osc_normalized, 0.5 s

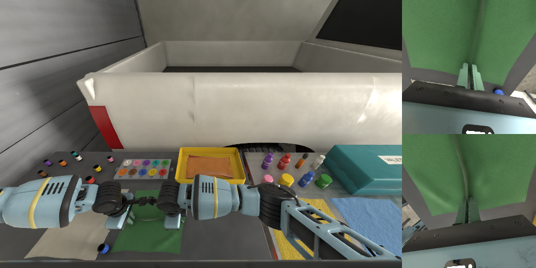R 316 96 14, -1 0 -100, 100 0 -1, 5. L 317 288 13, 1 1 -100, -100 2 -1, 7. Base. Head 0 40. Camera 122 0 634, 77 0 -64, 0 -100 0

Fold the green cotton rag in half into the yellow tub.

[0.010, -0.010, 0.276, 0.002, -0.021, -0.005, 1.00, 0.007, -0.007, 0.281, 0.002, -0.015, -0.001, 0.97, 0.000, 0.000, 0.000, 0.000, 0.000]
